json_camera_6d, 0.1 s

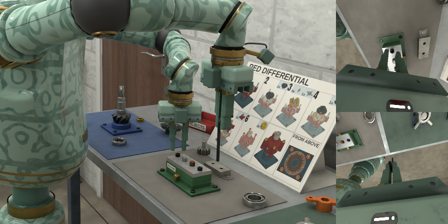R 111 21 1004, -3 96 28, 51 26 -82, 5. L 27 91 1351, -4 96 27, 100 1 10, 19. Base. Camera 540, 3 -96 -27
{"right": {"position": [0.111, 0.021, 1.004], "rotation": [0.861, -0.115, 0.496, 0.508, 0.255, -0.823], "gripper": 0.005}, "left": {"position": [0.027, 0.091, 1.351], "rotation": [-0.090, -0.276, 0.957, 0.995, 0.010, 0.097], "gripper": 0.019}, "base": [0.000, 0.000, 0.000]}

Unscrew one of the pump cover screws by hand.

{"right": {"position": [0.111, 0.021, 1.003], "rotation": [0.859, -0.117, 0.498, 0.511, 0.255, -0.821], "gripper": 0.000}, "left": {"position": [0.028, 0.095, 1.352], "rotation": [-0.056, -0.276, 0.959, 0.998, 0.020, 0.064], "gripper": 0.019}, "base": [0.000, 0.000, 0.000]}
